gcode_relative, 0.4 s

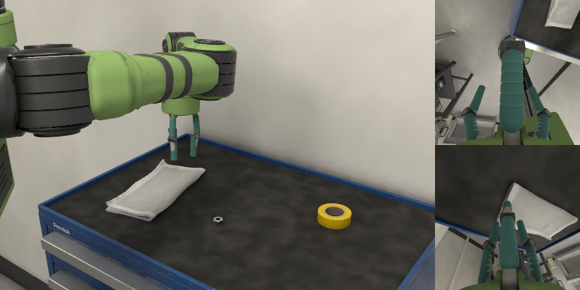R 542 -381 1012, -9 6 -99, -89 -45 5, 43. L 409 -60 1207, 0 0 -100, 0 -100 0, 102. Camera -570 -331 1517, 91 -11 -41, -13 -99 -2

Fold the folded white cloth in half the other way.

T1 G91 G1 X1.0 Y-2.4 Z-9.5 A0.0 B0.0 C-0.7 S43.0
